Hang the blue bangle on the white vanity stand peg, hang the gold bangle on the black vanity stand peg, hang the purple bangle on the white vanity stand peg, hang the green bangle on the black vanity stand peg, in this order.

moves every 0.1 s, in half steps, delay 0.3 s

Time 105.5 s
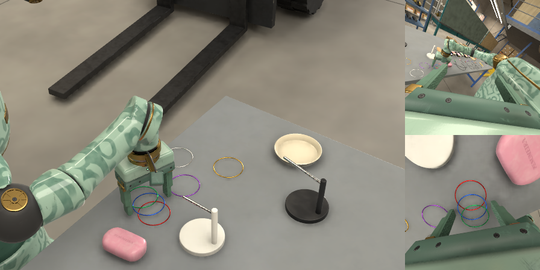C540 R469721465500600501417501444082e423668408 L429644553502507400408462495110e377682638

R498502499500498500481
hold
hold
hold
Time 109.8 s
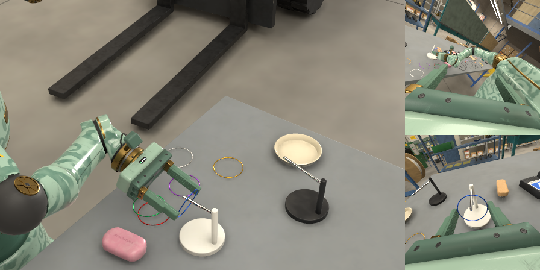C540 R492703445579535450447500415067e425663408 L429644553502507400408462495110e377682638

hold
hold
R500500500
hold
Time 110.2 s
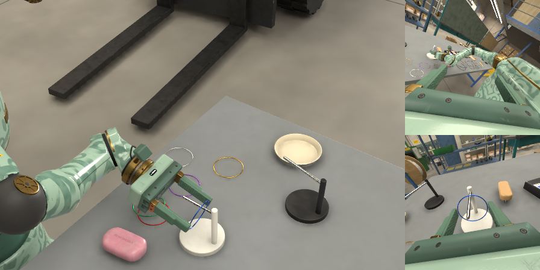C540 R496706442580533450447500415082e425662407 L429644553502507400408462495110e377682638

hold
hold
hold
hold
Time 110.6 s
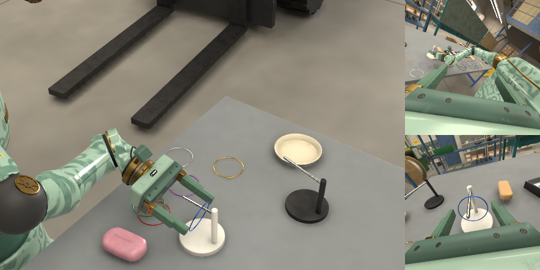C540 R496707442580533450447500415082e425663407 L429644553502507400408462495110e377682638

hold
hold
R489496506
R478492517501500503500
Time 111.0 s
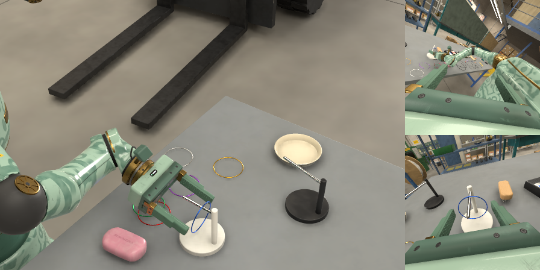C540 R496707442580533450447500415082e425663407 L429644553502507400408462495110e377682638

R466488536509500515500
R461486553518502529500
R472486573525502540500
R493492586529502544500
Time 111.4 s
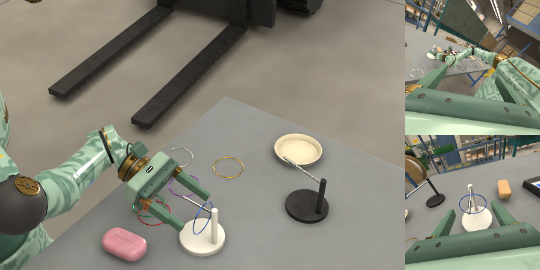C540 R493706444580534451447500415082e425663407 L429644553502507400408462495110e377682638

R518498589531504547500
R534502585531504547500
R547504582531502547500
R551506577531502547500
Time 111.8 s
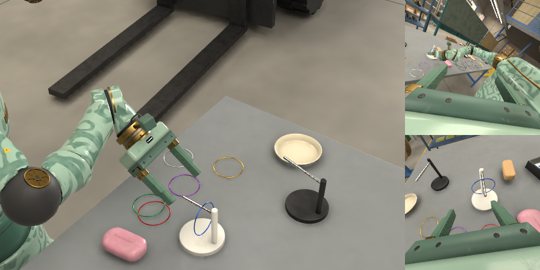C540 R490704462562567460446501416082e433663415 L429644553502507400408462495110e377682638

R553508578531502547500
R553512576531502545500
R551522571529502544500
R548532563528502542500
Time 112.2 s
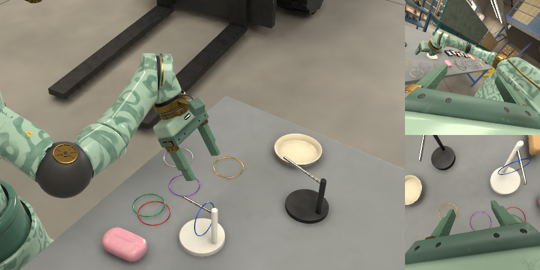C540 R501705479534591477444500417082e443662431 L429644553502507400408462495110e377682638

R533544546523502533500
R518546525517502522500
R506534507
R500518500502500501500
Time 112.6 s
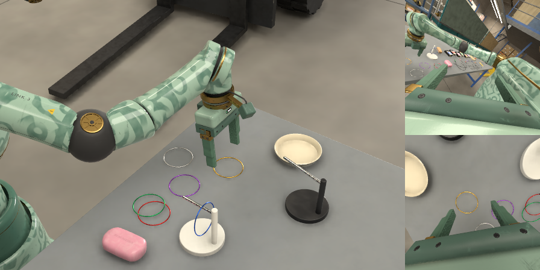C540 R510710491507600495443499418082e449661447 L429644553502507400408462495110e377682638

R499508497
hold
R501502498
hold
